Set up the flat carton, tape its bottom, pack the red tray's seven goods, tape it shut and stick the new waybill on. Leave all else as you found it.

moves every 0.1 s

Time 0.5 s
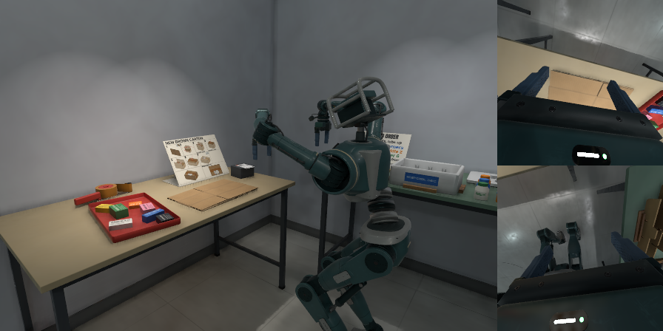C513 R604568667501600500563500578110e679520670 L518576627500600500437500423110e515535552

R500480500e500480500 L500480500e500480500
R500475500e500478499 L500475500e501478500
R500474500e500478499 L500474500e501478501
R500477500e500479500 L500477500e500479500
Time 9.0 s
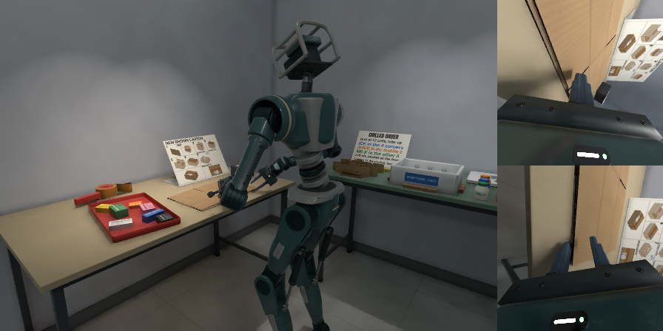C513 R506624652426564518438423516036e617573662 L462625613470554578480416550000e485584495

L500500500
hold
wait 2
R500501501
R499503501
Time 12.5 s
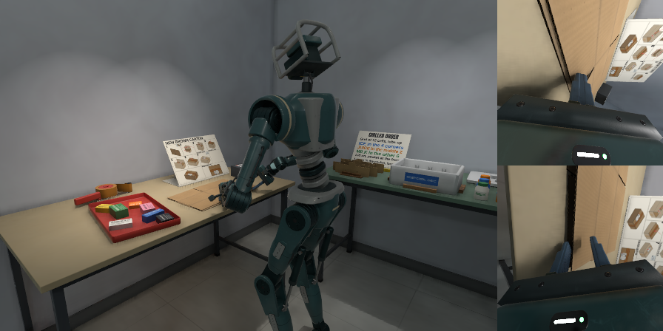C513 R502624655426564518438423515037e613574664 L463629614468552579481415549000e488586497

R494481505
R493479506500500500500
R492478506
R490478507500500498500
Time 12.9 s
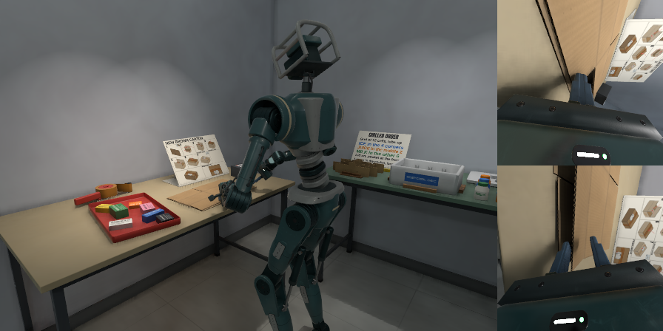C513 R499617657427565518437424516037e612571667 L463629614468552579481415548000e488586497

R490480508499500496500
R490483507499500494500
R492488505499500494500
R495492503499500496500
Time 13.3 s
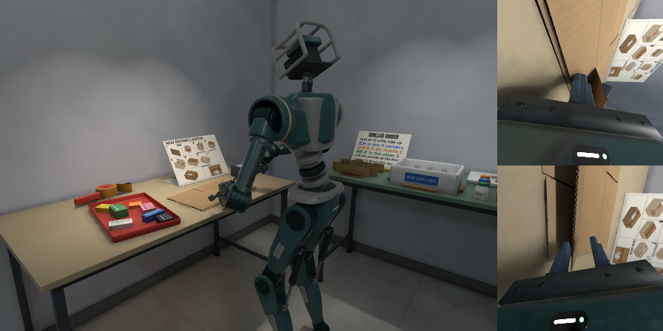C513 R496612660433572517430431518037e606568671 L462629614468552579481415548000e488586497

R501497499500500500500
R506501495502499505500
R513508489503499510500
R518516486503500513500
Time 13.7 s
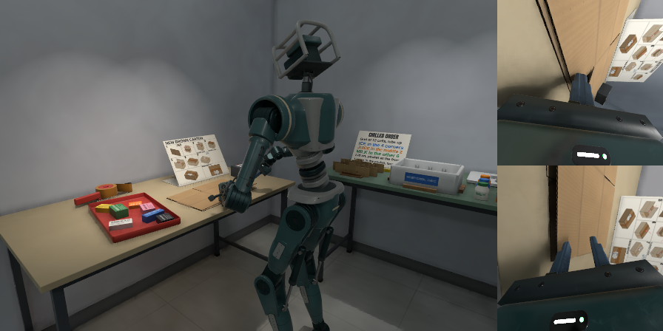C513 R500613657426565518437424515036e610569669 L463629614468552579481415549000e488586497

R516520488503500515500
R511522492504500515500
R506519496503500512500
R502512498502500508500
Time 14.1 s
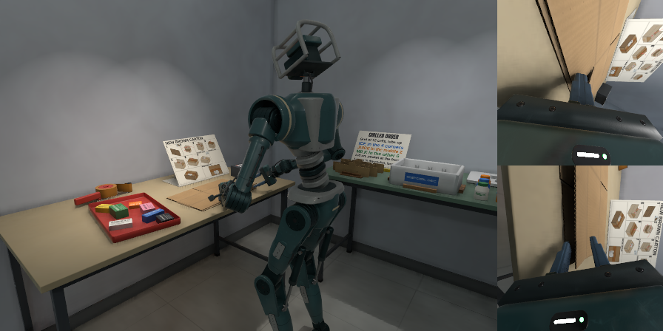C513 R504621654415549521453413512036e621575658 L463629614468552579481415549000e488586497

R499506501
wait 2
R500500500
hold
R500503502500499500500
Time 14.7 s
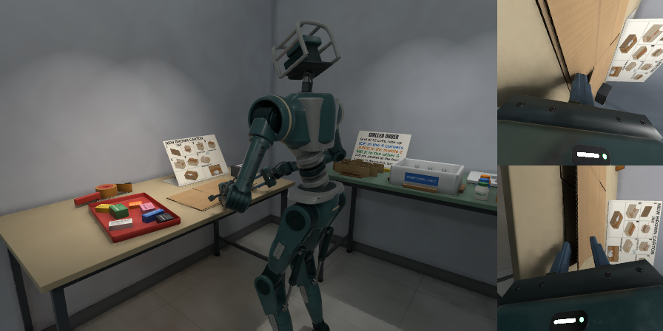C513 R504622654414547521455412511036e622577655 L463629614469552579481415549000e488586497

R498506506499499501500
R493506511496499502500
R487505514492500502500
R482503516489502503500
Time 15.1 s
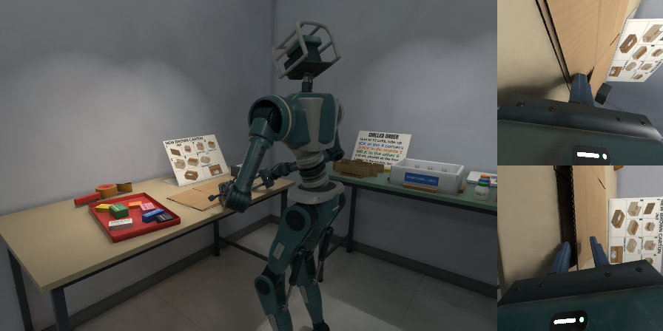C513 R500624659413546517457412518036e620577657 L463629614469552579481415549000e488586497

R481500515487503504500
R484498512489503503500
R489498508493502502500
R494499504
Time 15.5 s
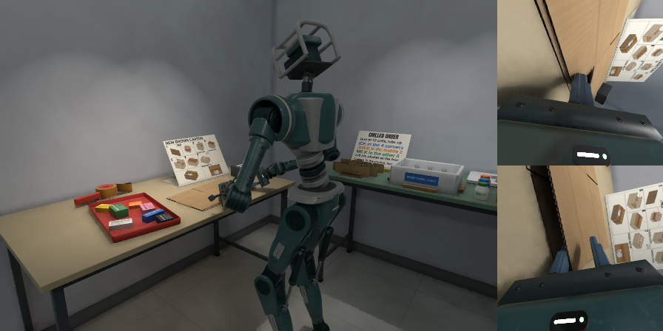C513 R494624663411544514462413531036e614577659 L463629614469552579481415549000e488586497

hold
hold
R499500501500500500464
hold
hold
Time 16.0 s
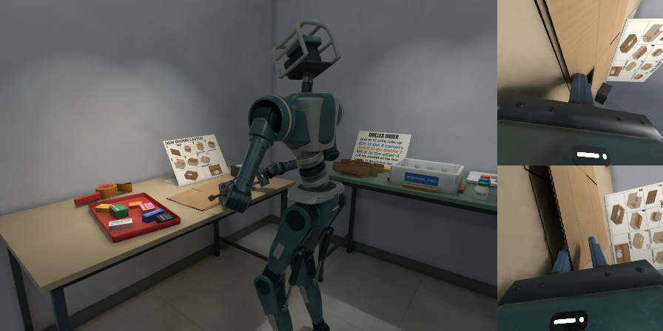C513 R494624663411544514462413532027e614577660 L463629614469552579481415549000e488586497

R500501500
hold
hold
hold
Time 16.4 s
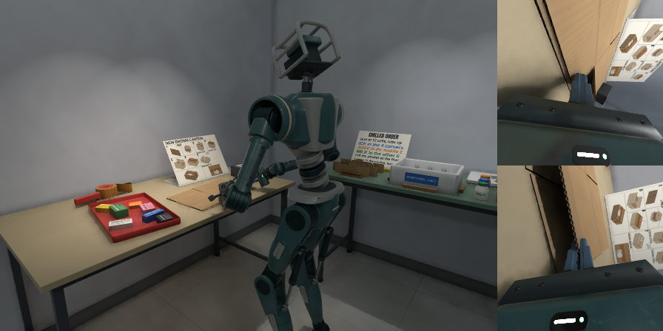C513 R494624663411544514462413531003e614577659 L463629614469552579481415549000e488586497

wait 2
R499500501
L502508498
L502505500
L504502503498498499500
L510499512498498499500
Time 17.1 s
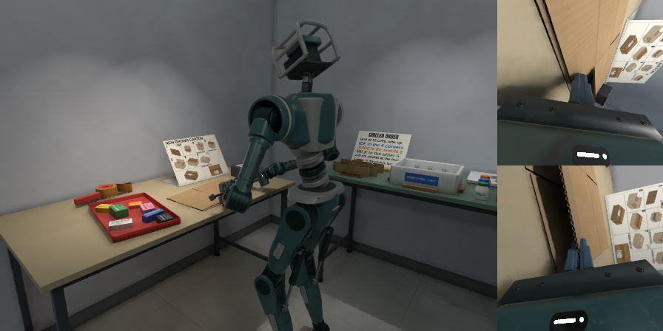C513 R494624664411544514462413531002e614577660 L463628615467553578480415549000e489587497

L518497522
L524499530499499499500
L523502530
L518507523500500500500
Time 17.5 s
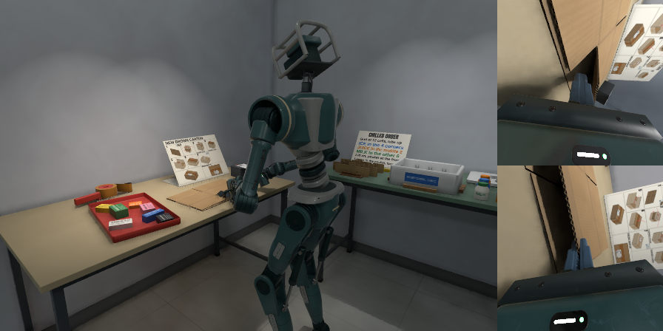C513 R494624663411544514462413531002e614577659 L473628627467554577479416550000e495592508

L511511514
L506511507
L502508502
L502508501
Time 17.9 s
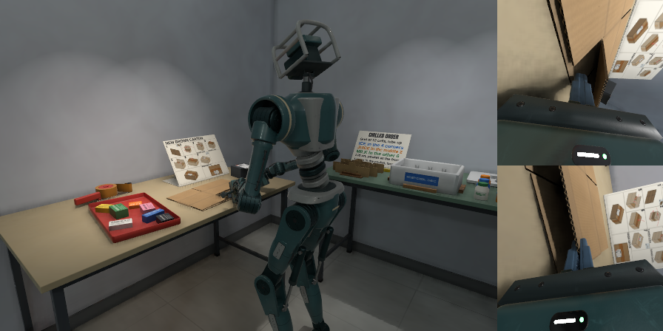C513 R494624664411543515462413531002e614577659 L474631629466553578480415549000e498594511

hold
hold
Re497495507
Re495491513
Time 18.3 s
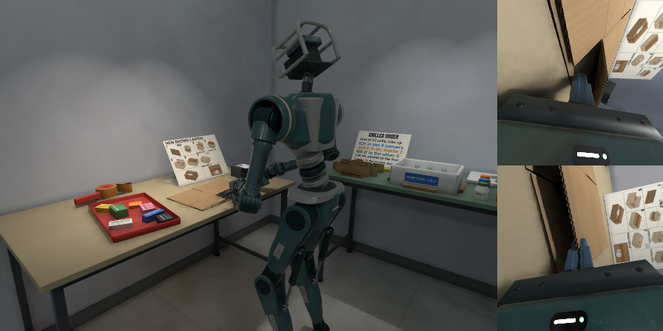C513 R494624664411543515462413531003e614577660 L474631629466553578480415549000e498594511

Re494488516
Re492486517
Re491485518
Re490484518
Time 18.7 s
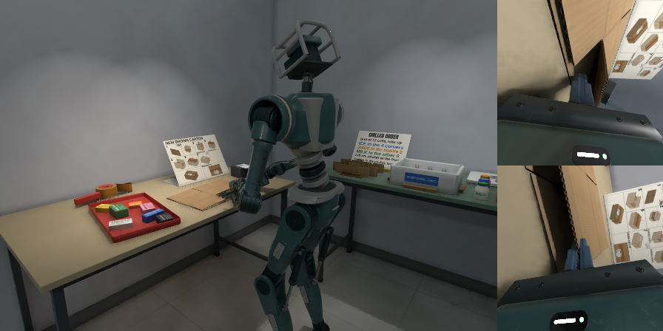C513 R494624664411543515463413531003e612572666 L474631629466553578480415549000e498594511

Re489484518
R499500499e488483517
Re486482517
Re484481517
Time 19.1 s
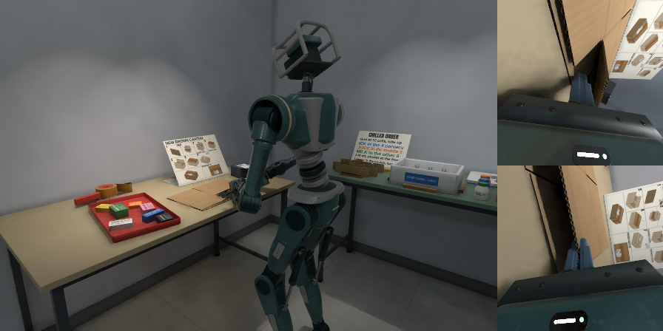C513 R494624664411544515462413531003e607565673 L474631629466553578480415549000e498594511

Re485484514
hold
hold
hold
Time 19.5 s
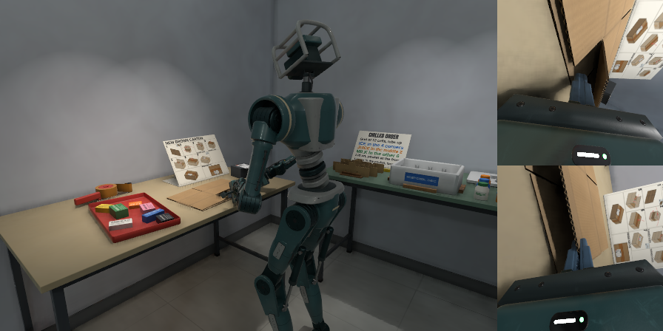C513 R494624664411544515462413531002e604561677 L474631629466553578480415549000e498594511

R498496498
R497489497
R495480494501499501500
R493472491503499504500e498491506
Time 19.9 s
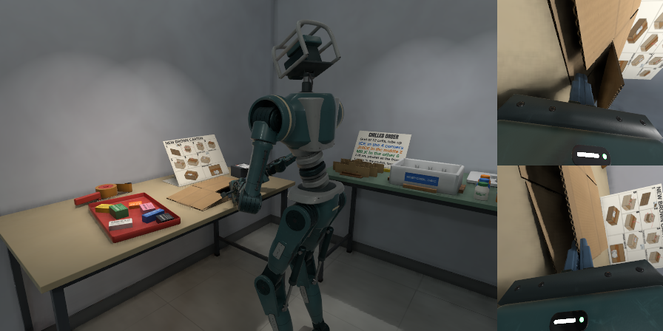C513 R494618663411542515463412530002e604559678 L474631629466553578480415549000e498594511

R490468487506499508500
R488467483509499512500
R485470478512499516500
R482473475514499518500
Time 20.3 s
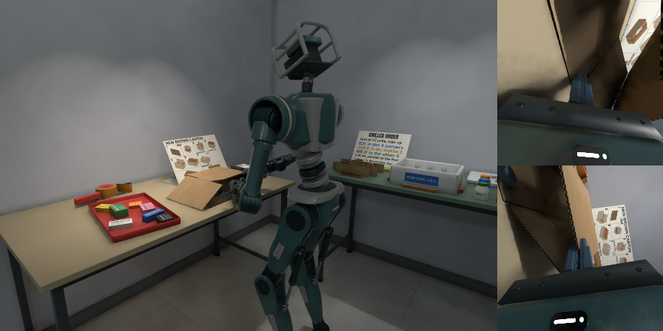C513 R490604657404521520482403515002e605561677 L474631629466553578480415549000e498594511

R479478472515499518500e481524486
R476481470514499517500
R474483468510499512500
R473484468505499506500
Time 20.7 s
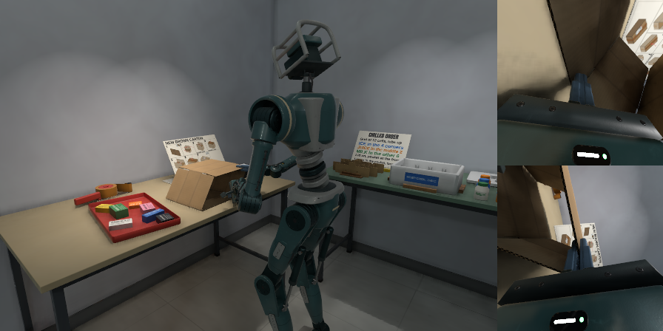C513 R481594645402494521506400496003e596570671 L474631629466553578480415549000e498594511

R472485467500499499500
R472487467496499494500e470508491
R473490468494499491500e468505492
R475494471493499491500e468503491
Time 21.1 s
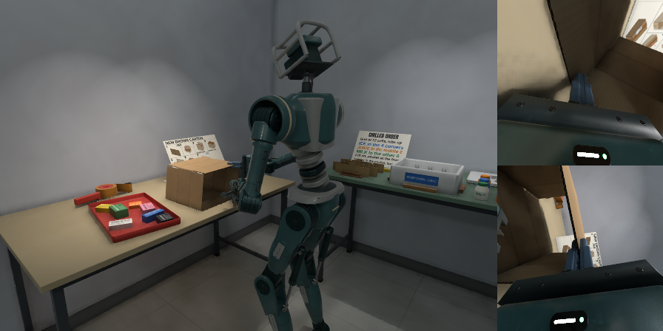C513 R470587632402501522499400501003e584575666 L474631629466553578480415549000e498594512

R478498474493499491500
R481501478494499492500
R486502484496499494500
R490503491497499496500
